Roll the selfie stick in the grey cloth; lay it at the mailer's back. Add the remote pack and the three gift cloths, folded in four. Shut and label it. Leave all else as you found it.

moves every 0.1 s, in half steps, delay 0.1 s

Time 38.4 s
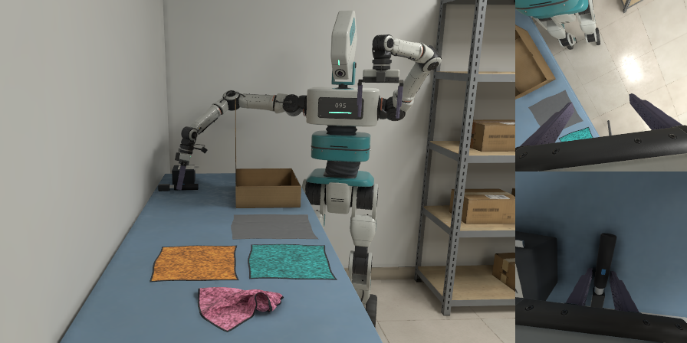C513 R405650782480598491511493401033e467549833 L613552684500600500596500473128e672497729

R500500500500500500493
hold
R500500500500500500493
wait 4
R507478502
R515454505
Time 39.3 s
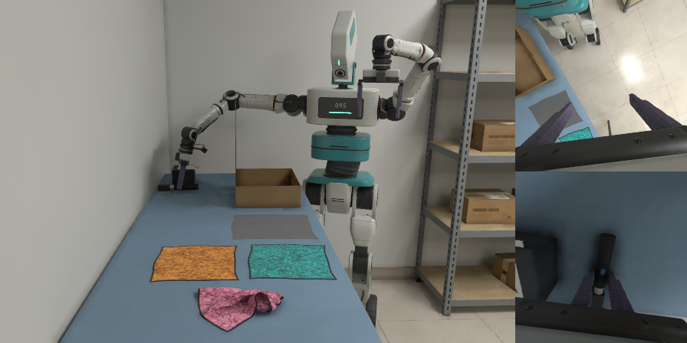C513 R406650782480598491511493401029e467547834 L613552684500600500596500473128e672497729

R520426508
R524410506
R520402503
R515402501497500499500
R507400495491502503500
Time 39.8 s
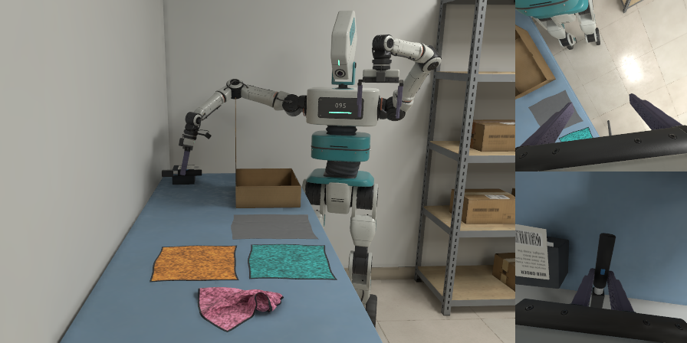C513 R411628783479597491511493401029e473530840 L613552684500600500596500473128e672497729

R498398488481502507500
R496398482476502509500
R496398478476502511500
R495400474476504511500
R495400470476504511500
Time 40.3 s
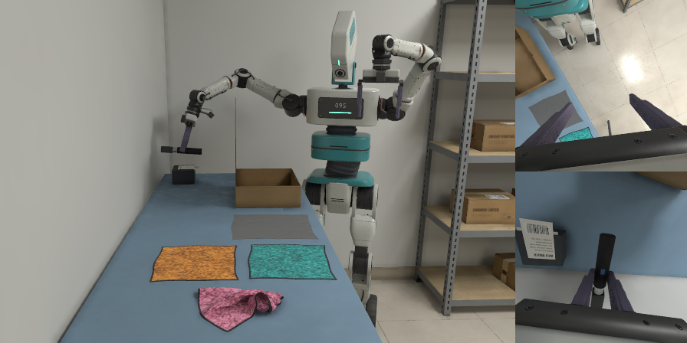C513 R410599779471592473511475404029e482520850 L613552684500600500596500473128e672497729

R499402468475502507500
R502406470475500503500
R505408466477500500500
R510408462476500498500
R517408460475500496500
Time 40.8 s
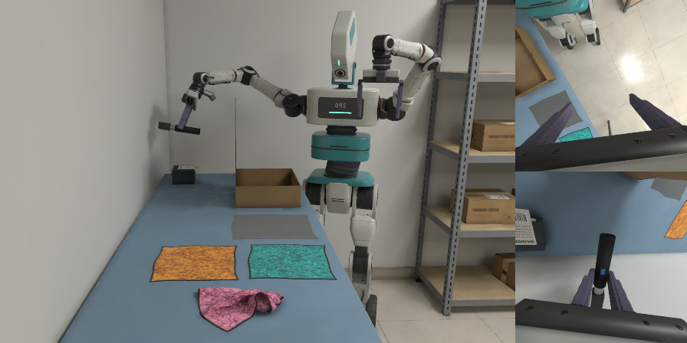C513 R411573769467582454510454412029e486519855 L613552684500600500596500473128e672497729

R520410456475500496500
R525412452475500496500
R528412449473498497500
R531412446474498499500
R534414443476500498500e502488493
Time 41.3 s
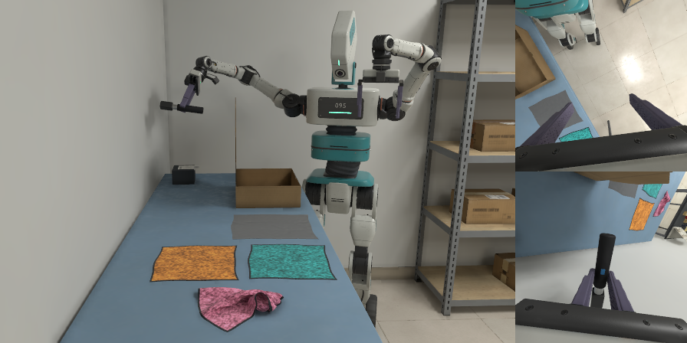C513 R418548757470570435509434425029e486519855 L613552683500600500596500473128e672497729

R539416439475500496500e502484489
R541416438475498496500e500488489
R542418435473498497500e500488487
R544422435475500496500e499486485
R538436448480500499500e500486487
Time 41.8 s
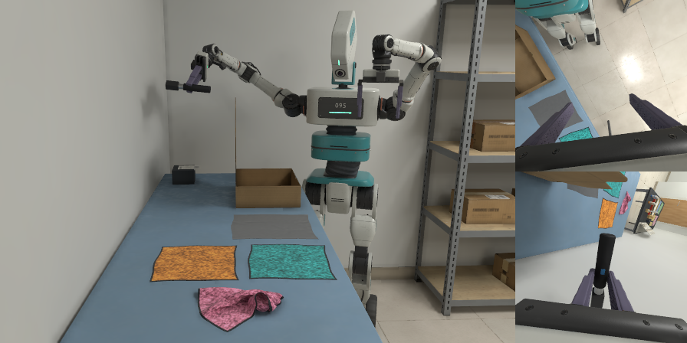C513 R429525739472554421506419442029e486514851 L613552684500600500596500473128e672497729

R529456462485498499500e501490491
R514476480
hold
hold
hold
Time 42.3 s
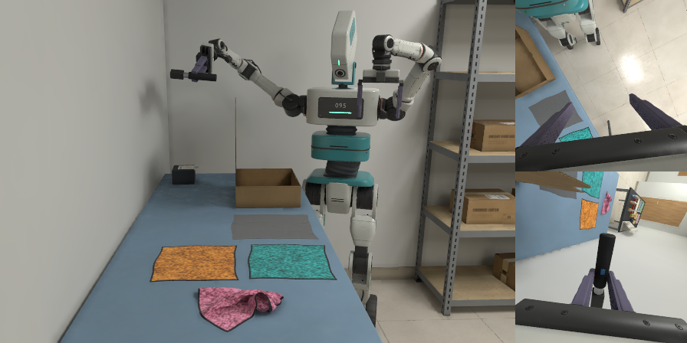C513 R434516732473547416506414450029e486513849 L613552683500600500596500473128e672497729

B500500501
B500500509
B500500524
R503500497 B500500540
L504500499 B500500553
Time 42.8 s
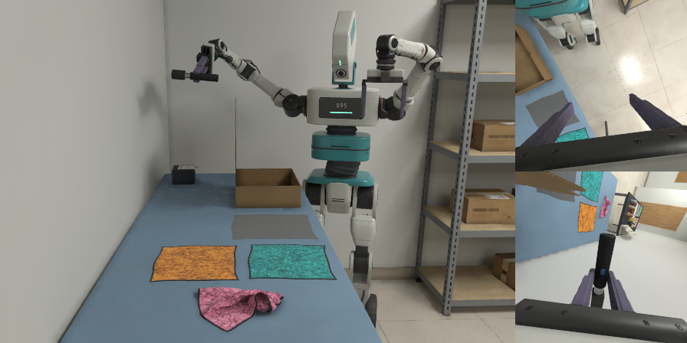C513 R439517721479547414509414450029e484513841 L622552685500600500598500480128e677497734

R503498497 L504500500 B500500562
L503500501 B500500565
B500500564
B500500557
B500500546
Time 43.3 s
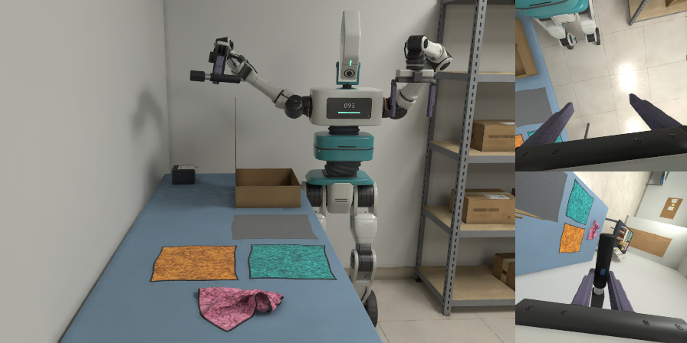C513 R466516684500547412521414454029e480512812 L652552692500600500600500504128e693497754

B500500532
R497500503 L498500501 B500500516
R495500504 L496500500 B502500504
R497500503 B508500502
B516500505
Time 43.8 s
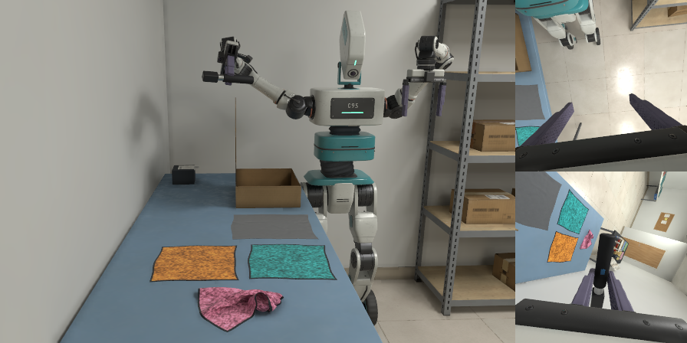C513 R474516675506547412524414456029e480513803 L658551695500600499599500510128e697497758

B523500509
B530500512
B536501515
B542501517
B547501519
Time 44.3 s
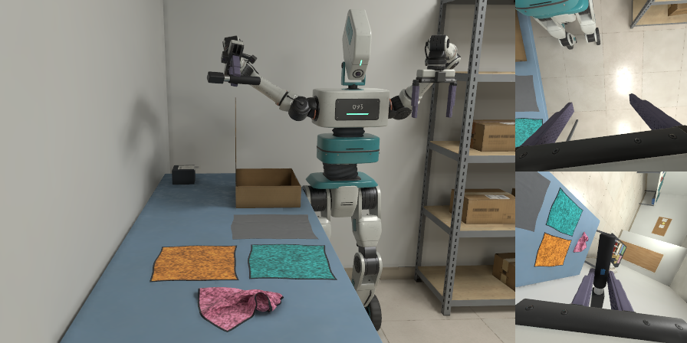C513 R483516651510547412526414457029e483513779 L666551680500600499599500515128e701497745

B552501521
R501500497 L502500499 B557501523
B561501525
B565502526
B567502527
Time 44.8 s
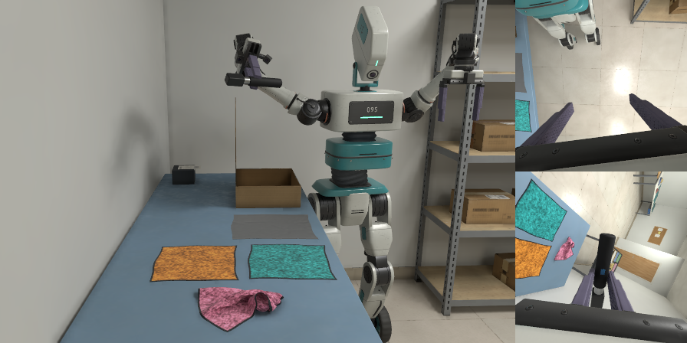C513 R503517608518547414530414459029e491512736 L683551654500600500597500524128e711497722

R502498499 B568502528
B569502528
B570502528
B570502528
B568501528
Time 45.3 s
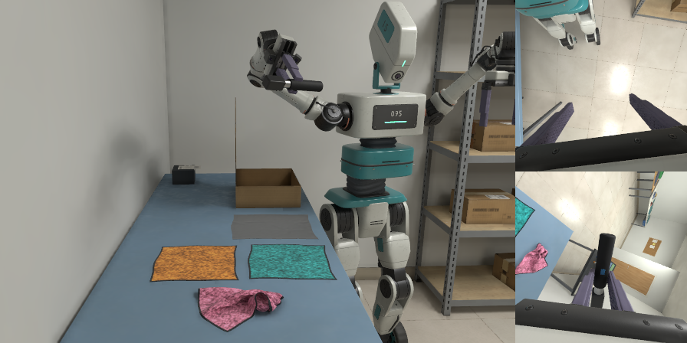C513 R532517559527547416534414463029e506512685 L706552625500600500594500535128e726497696

B566501527
B563502526
B560502524
B556501523
B552501521
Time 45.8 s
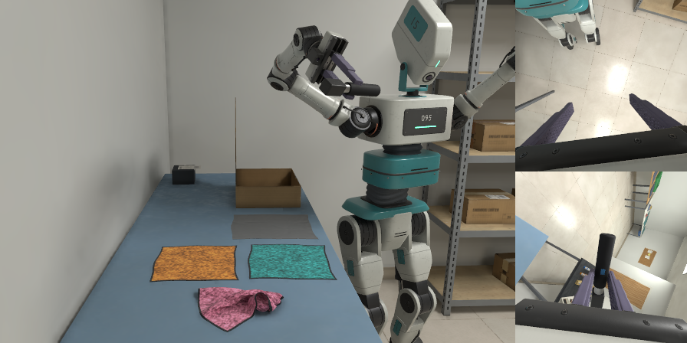C513 R562517519536547419538414466029e524512642 L729552601500600500590500544128e742497674

B547501519
R497498503 B541500516
B534500514
R497498503 B527500511
B521500508
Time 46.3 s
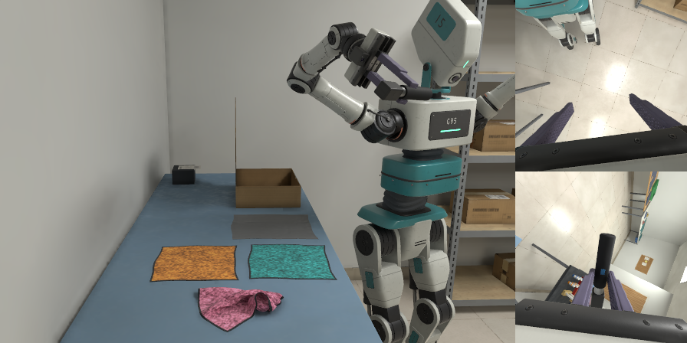C513 R582517495540547422540414468029e537513616 L744552588500600500587500549128e753497662

B514500506
L498500501 B507500503
B502500499
B500500495
B500500490
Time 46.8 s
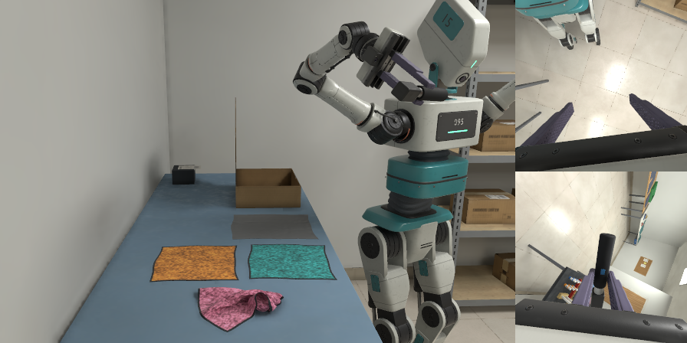C513 R585516492541547422540414469029e539513612 L746552585500600500587500549128e755497658

B500500484
B500500479
B500500474
B500500469
R498500501 L499500498 B500500464
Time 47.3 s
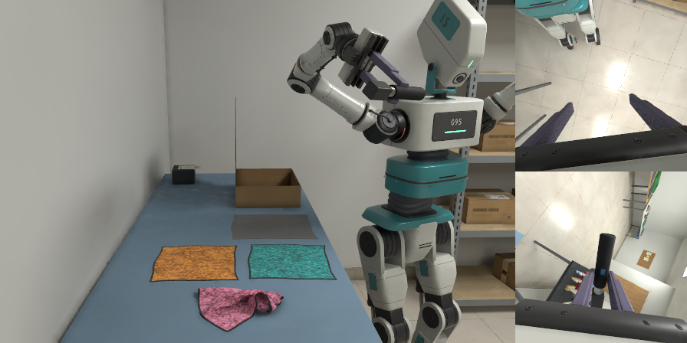C513 R570516498534547419537414465029e534513622 L738552577500600500591500542128e753497649

B500500459
B500500455
R499498503 B500500451
R499498503500502500500 B500500447
B500500443
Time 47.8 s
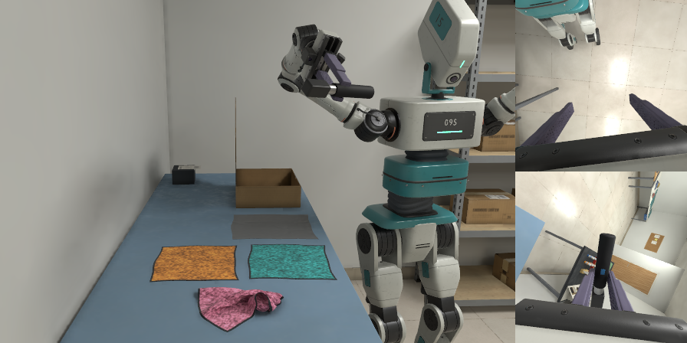C513 R540516516518547414530414459029e528513644 L720552562500600500597500524128e748497631

B500500439
B500500435
L498500501 B500500432
B500501429
B500501427
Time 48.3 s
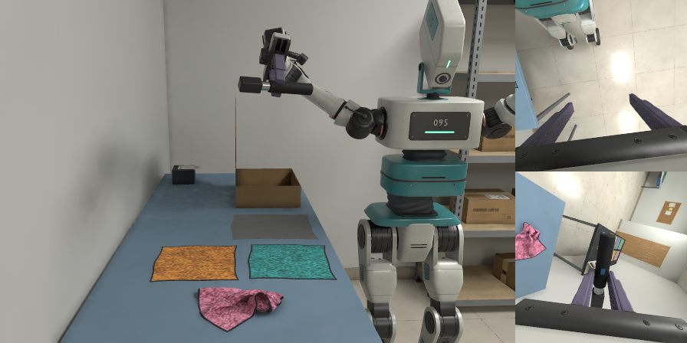C513 R505517549495547412518414453029e526513676 L691552548500600500600500499128e736497607

B500500425
B500499422
R498500501 B500500420
B500500419
B500500418
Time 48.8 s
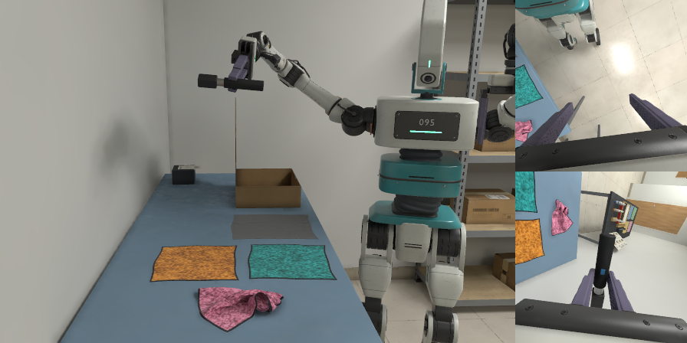C513 R476517598469547417503414450029e535513713 L653552541500600500595500469128e713497583

B500500417
B500500416
B500500416
R501498502 B500500416
B500500417
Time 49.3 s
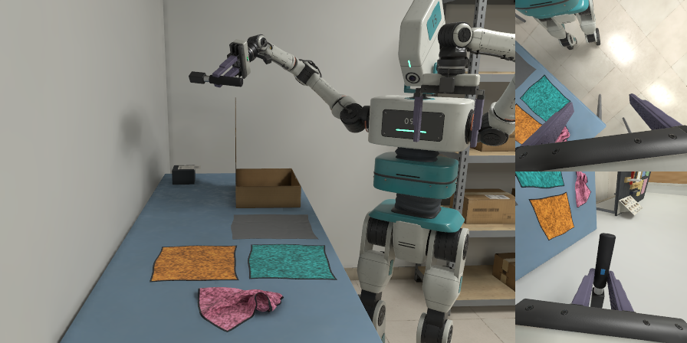C513 R463517658444547432487414451029e555513747 L612552546500600500580500440128e683497567

B500500418
B500500419
B500500420
B500500422
B500500424
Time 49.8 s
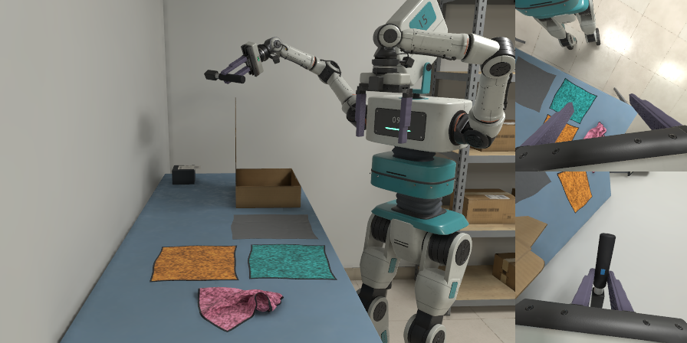C513 R469516716426547453472414458029e585513773 L576552564500600500557500418128e650497562

B500500426
B500500429
R499500498 B500500432
B500500435
B500500438
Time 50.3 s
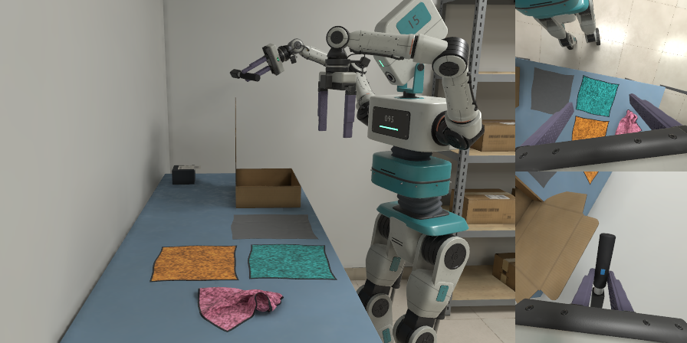C513 R489517763416547475462414467029e616513786 L551552588500600500533500406128e622497566

B500500442
B500500446
B500500451
R499498498 B500500455
B500500459
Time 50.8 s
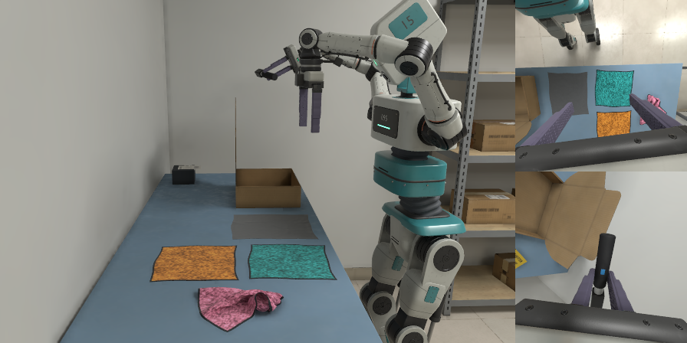C513 R512517794412547492456414475029e641513790 L537552609500600500513500401128e602497573

L501500497 B500500464
B500500469
B500500473
R499500498 B500500478
R499500498 B500500483
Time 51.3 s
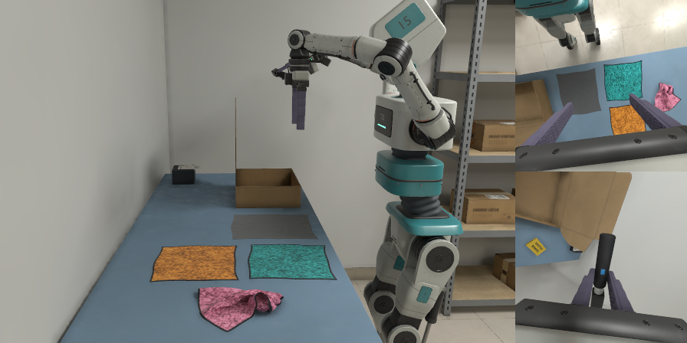C513 R528517809412547503453414480029e655512791 L531552623500600500501500400128e591497579

R499500496 L499500498 B500500489
B500500494
hold
R500498500
hold
hold
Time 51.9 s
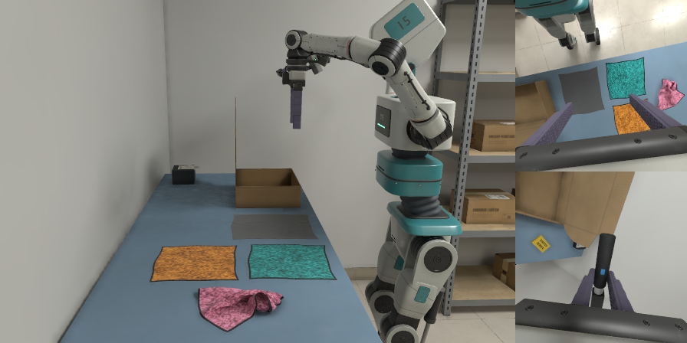C513 R531517811412547505453414481029e658512790 L530552625500600500499500400128e589497580

hold
R500502500
R501512504499500498500
R504528505499502496500
R505544507500504496500e505518509
R504560505500504494500e503526514
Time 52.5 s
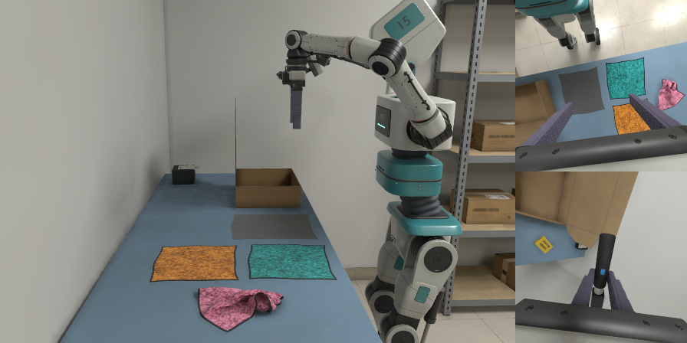C513 R531523812413549506450415482029e659514791 L530552625500600500499500400128e589497580

R499572498498504490500e499526515
R494578489498502490500e495526517
R490578478498502490500e490530519
R488574468498502488500e482536521
R485570461500500487500e475540524
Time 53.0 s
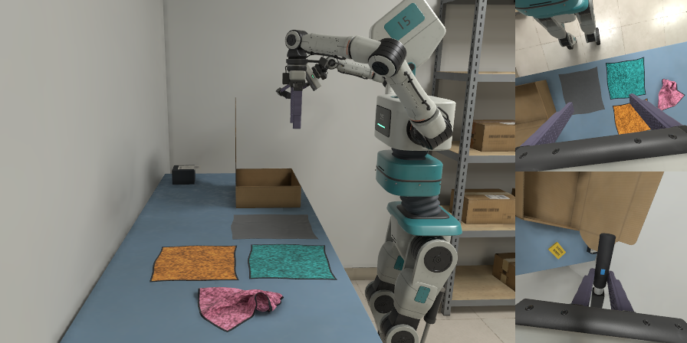C513 R530544808419558507442420485029e657523796 L530552625500600500499500400128e589498580

R483564455498500490500e466554530
R482556451498500490500e458564530
R484548451498498490500e450570527
R485542452499498492500e446572522
R486536450499500492500e440572518
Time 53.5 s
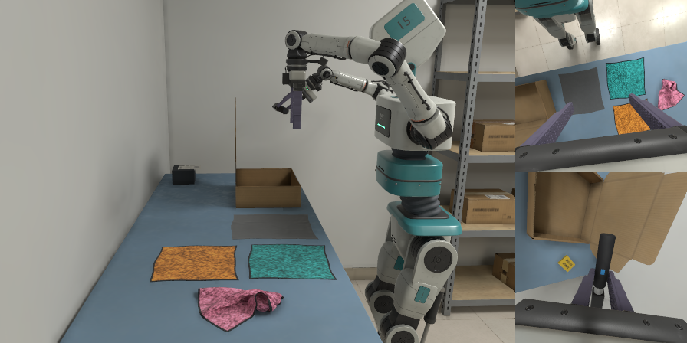C513 R525559795425565506435426486029e645540804 L530552625500600500499500400128e589497580

R486534444499500492500e435566513
R484532440499498492500
R485530435498498490500e437540498
R484530427498498490500e436526494 Le499498498
R485530418498496490500e435512490 Le499504498
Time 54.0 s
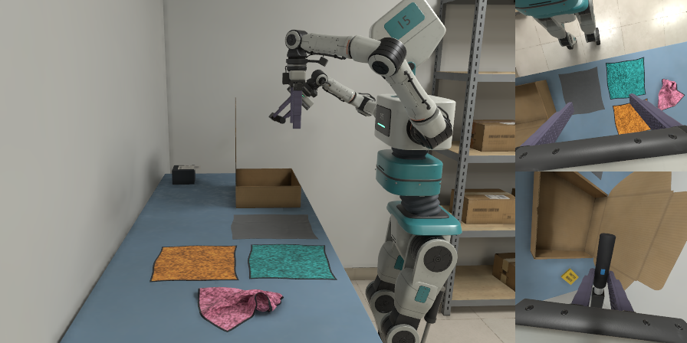C513 R520568777431572504428432486029e627554804 L530552625500600500499500400128e589497580

R488526409498496488500e429504488
R491524399497496486500e425494481 Le500500500
R493522389497496486500e420482474 Le500502500
R499520383497496486500e417472467 Le500504500
R506518376499496485500e419460460
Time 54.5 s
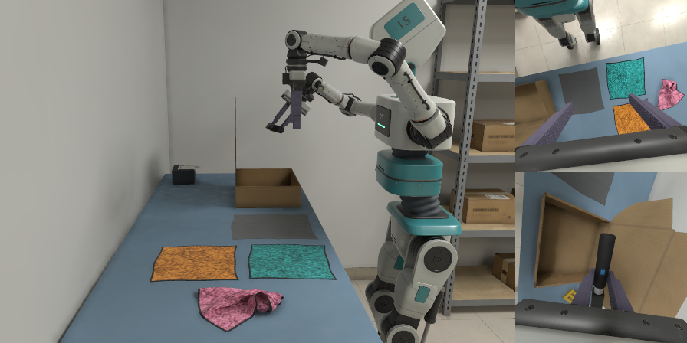C513 R518575748441581501420442485029e605551798 L530552625500600500499500400128e589498580

R512516376498496484500e423446452
R520512380498498482500e429442447
R528512390498498484500e441442445
R531512399498498484500e451442443
R534512408496500484500e460444444
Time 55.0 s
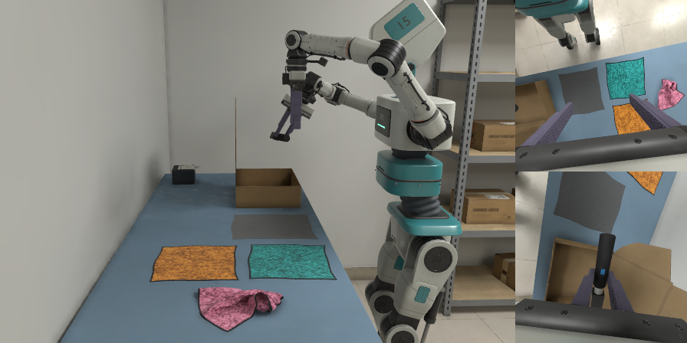C513 R524579716455589500412455484029e586535783 L530552625500600500499500400128e589498580

R538514418496502484500e469446445
R540516430496504482500e477450449
R542516442498506482500e483456453
R541516455498506482500e492460460
R533516473496508484500e499468473
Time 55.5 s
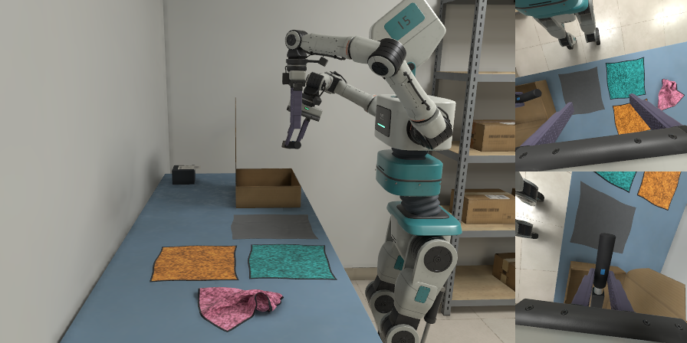C513 R535584698470596499405471489029e580521769 L530552625500600500499500400128e589498580

R524510489497510486500e503476486
R515504501498508488500e506482493
R510502503497504492500e506490498
R505500502499502496500e504494500
hold
